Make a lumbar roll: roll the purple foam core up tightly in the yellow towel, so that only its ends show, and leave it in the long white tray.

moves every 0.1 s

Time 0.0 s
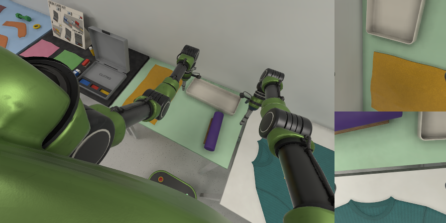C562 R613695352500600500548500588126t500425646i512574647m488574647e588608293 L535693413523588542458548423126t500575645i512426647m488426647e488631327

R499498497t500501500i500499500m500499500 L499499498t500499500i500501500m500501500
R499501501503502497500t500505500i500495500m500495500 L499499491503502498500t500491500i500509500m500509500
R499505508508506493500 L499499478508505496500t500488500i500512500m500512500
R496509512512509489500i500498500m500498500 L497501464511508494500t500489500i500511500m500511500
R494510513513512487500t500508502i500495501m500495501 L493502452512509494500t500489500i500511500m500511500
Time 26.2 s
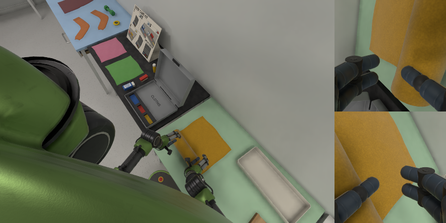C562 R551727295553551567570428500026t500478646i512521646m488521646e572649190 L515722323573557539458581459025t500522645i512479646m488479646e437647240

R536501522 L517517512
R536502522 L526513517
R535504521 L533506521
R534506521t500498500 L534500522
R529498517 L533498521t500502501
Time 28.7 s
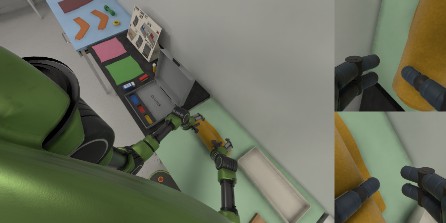C562 R588725318553551568569428499025t500478645i512521646m488521646e551654202 L551721350575556535461580454026t500522645i512479646m488479646e461655276

R536501522t500496501 L507520513496500498500
R535502522 L521514521497500498500
R534503521t500499501 L528505524
R530500518 L531498522499500499500
R526494515t500501500 L531496521499500500500
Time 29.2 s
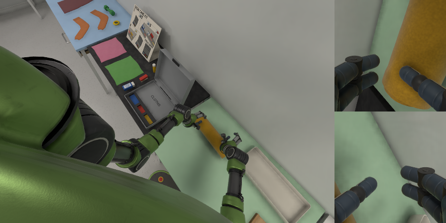C562 R602726327553551567570428500028t500476646i512521646m488521646e553655214 L558726357577555533464579451023t500519645i512479646m488479646e468654284

R521486512 L532497521t500503501
R517478510 L533498521
R503477505497497499500t500502499 L534499521t500504501
R482482499491492499500 L535499521t500505501
R465487495486487499500 L535500521t500505502
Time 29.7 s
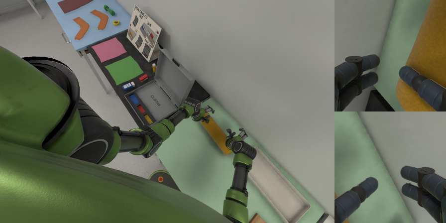C562 R606719330551553567569428504026t500477646i512521646m488521646e554655217 L572725366577555532464579451023t500519645i512479646m488479646e481649297

R456490492483484499500t500501500 L534500521t500505502
R454491491483483499500 L527500517t500505502
R453491492483483499500 L516501510t500506501
R463492493486486499500 Lt500505501
R477495496
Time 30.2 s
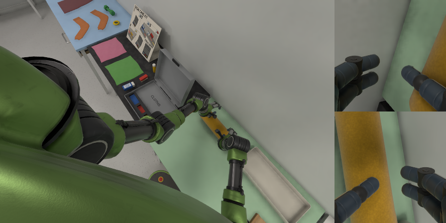C562 R587716327537568563563432536025t500478646i512521646m488521646e553655215 L582725372576556532463579450026t500522646i512479646m488479646e492641307

R489497498
hold
Lt500503500
hold
hold
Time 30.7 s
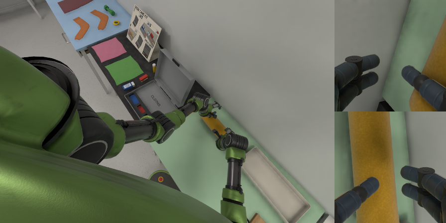C562 R585715327536570562562433541025t500478646i512521646m488521646e554655216 L583725373576556532463579450026t500522646i512479646m488479646e493641308

R500501500499500501500t500499500i500501500m500501500 Lt500503500
R500505502498500502500t500491500i500509500m500510500
R501510505497501504500t500482500i500518500m500518500
R501514507497501506500t500476500i500525500m500524500
R502516508496501506500t500473500i500528500m500527500 Lt500502501
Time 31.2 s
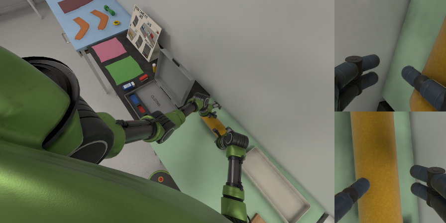C562 R585718328533573560565436542055t500463646i512535647m488535647e555655219 L583725373576556532463579450026t500522645i512479646m488479646e493641308

R502516508496501506500t500474500i500526500m500526500
R502516508496501506500
R503517508496501506500
R503519510496500506500
R504521511497500506500
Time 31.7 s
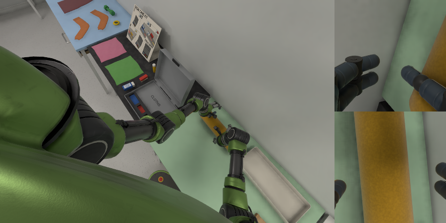C562 R586726331527579555570445545106t500438646i512561647m488561647e557655228 L583725373576556532463579450025t500522646i512479646m488479646e492641308

R505522513497500505500
R505523514497500505500
R506524515497500504500
R505524515497500504500
R505523513497500504500
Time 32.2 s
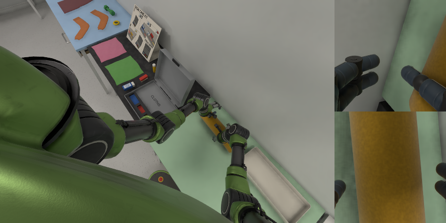C562 R589736337522583552574452547107t500437646i512561647m488561647e562653240 L582725373576556532463579450025t500522646i512479646m488479646e492641307

R503515509
hold
R500502501 Lt500503500
hold
hold
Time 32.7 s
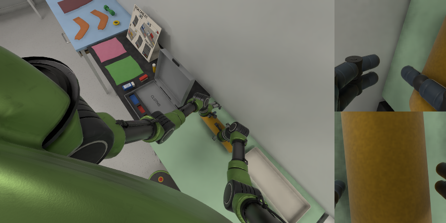C562 R589740340519584550575454548107t500437646i512561647m488561647e564651245 L582725372576556532463579450025t500522645i512479646m488479646e492641307

Rt500500499
hold
hold
R499500500
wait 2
Rt500505501i500497500m500496500
Rt500513501i500489500m500488500
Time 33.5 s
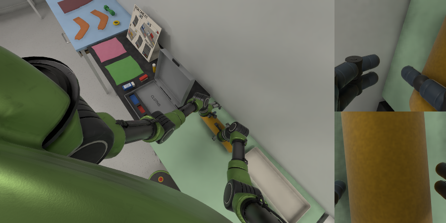C562 R589740340519584550575455548103t500440645i512560647m488559647e564651246 L582725372576556532463579450025t500522645i512479646m488479646e492641307

Rt500513500i500489500m500488500 Lt500503501
Rt500511500i500489500m500488500
Rt500511500i500489500m500488500
Rt500512500i500489500m500488500
Rt500512500i500489500m500488500
Rt500499500i500489500 Lt500502501
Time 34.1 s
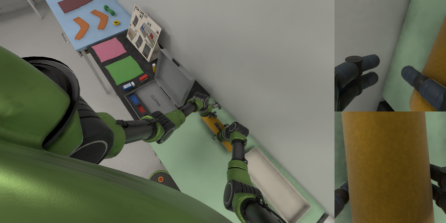C562 R589740340519584550575454548073t500454646i512545647m488544647e564651246 L582725372576556532463579450026t500522646i512479646m488479646e492641307

Rt500503500i500498500m500498500
Rt500508499i500495499m500495499
Rt500515499i500493499m500492499
hold
Rt500513499i500491499
Rt500513499 Lt500503500
Rm500490499
hold
L498498499
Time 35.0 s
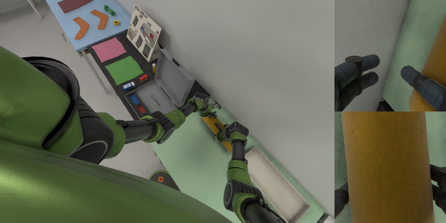C562 R589740340519584550575454548072t500455645i512544647m488543646e564651246 L582725372576556532463579450025t500521645i512479646m488479646e492641307

L496485500
Rm500490500 L492471500
L484464495501500501500
R500496499 L476466487502500502500t500499500
R502482496502500498500 L467475476503500504500t500498500
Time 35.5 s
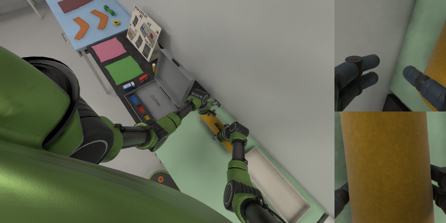C562 R589740340519584550575454548072t500455645i512545647m488543647e564651245 L577714370575557533462578451027t500523646i512479646m488479646e485646300

R505466492503500496500 L460483467503501505500
R509456487504500494500 L455488460503501506500
R513455483504500494500 L453491457504501506500
R520463476503500495500 L452492456504501506500
R527473469 L452493456504500506500
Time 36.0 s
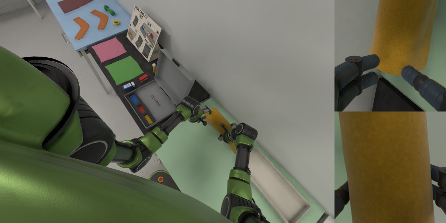C562 R595724334525580554572447546072t500455645i512545647m488543647e561654234 L559710355571562535454577456026t500522646i512479646m488479646e469654283

R535484461 L452493457503500506500
R541493454 L452493457503501506500
R544498450 L452493457503501506500
R545500448 L455493459504501506500
R545500448 L468495470
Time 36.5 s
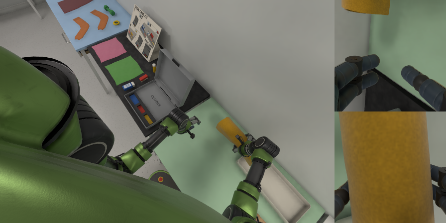C562 R613721315525580555571447545072t500455645i512545647m488543647e559655225 L539707337565566537447575460026t500522646i512479646m488479646e451655265

R545500448499501500500 L482497484501500503500
R546500449
R546501449
R546501449 L500500500500500500500
R546500448499500500500
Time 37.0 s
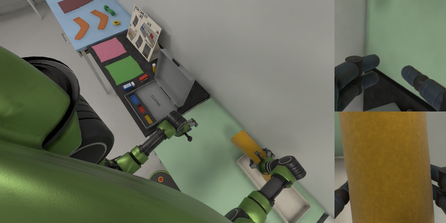C562 R632722293525580554572447545072t500455645i512545647m488543647e560655223 L536707335564567538446574460026t500522646i512479646m488479646e447654262

R545499448
R545499448
R544500450499501500500
R542501453
R538502458499501501500
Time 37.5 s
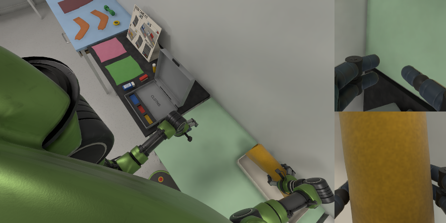C562 R651722273524581554572448546072t500455645i512545647m488543647e568654224 L536707335564567538446574460026t500522646i512479646m488479646e447654262

R532503463
R521502474
hold
hold
hold
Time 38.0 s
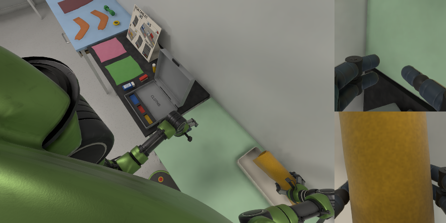C562 R658723265524581553573449546072t500455645i512545647m488543647e574653224 L536707335564567538446574460026t500522646i512479646m488479646e447654262

hold
hold
hold
R499498499
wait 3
R498500500
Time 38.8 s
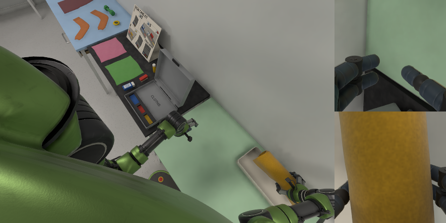C562 R658723265524581553573449546072t500455645i512545647m488543647e574653224 L536707335564567538446574460026t500522646i512479646m488479646e447654262

R498510499
R498520498
R498527497
R497528497500500501500
R495525497499500502500
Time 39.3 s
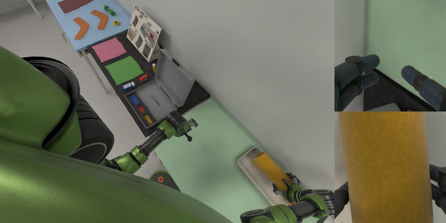C562 R657731264524581553573449546072t500455645i512545647m488543647e576653224 L536707335564567538446574460026t500522646i512479646m488479646e447654262

R493520496498500503500
R491514494496500505500
R489509493495500506500
R488505493495500508500
R488503493495500508500
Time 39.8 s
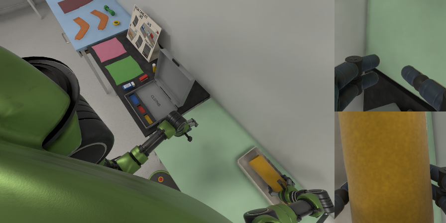C562 R654738262518585549576457548072t500455645i512545647m488543647e579652225 L536707335564567538446574460026t500522646i512479646m488479646e447654262

hold
R495500497498500503500
hold
hold
hold
Rt500510500i500493500m500492500
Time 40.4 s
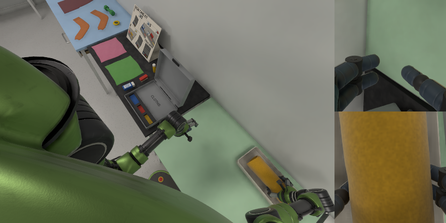C562 R652739261513588546578462549072t500455645i512545647m488543647e580652225 L536707335564567538446574460026t500522646i512479646m488479646e447654262

Rt500498501i500503501m500504501
Rt500485501i500515501m500516501
Rt500481500i500518500m500520500
Rt500481499i500517499m500518499
Rt500490499i500508499m500509499
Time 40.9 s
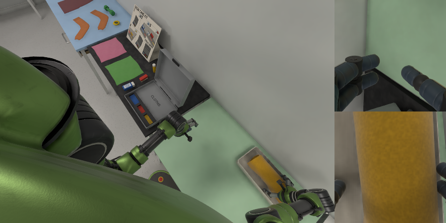C562 R652738261513588546578462549111t500435646i512563647m488563647e580652225 L536707335564567538446574460026t500522646i512479646m488479646e447654262

Rt500497499m500502499
Rt500501500
hold
hold
R500500500
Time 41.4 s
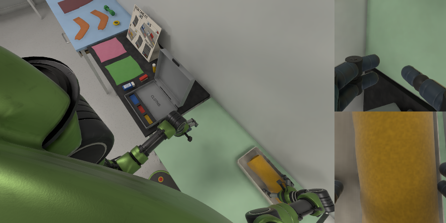C562 R652738261513588546578462549112t500435646i512564647m488564647e580652225 L536707335564567538446574460026t500522646i512479646m488479646e447654262

R501500501
R501493499501500499500
R500481495502500497500
R499470491503500495500
R499463489504500494500
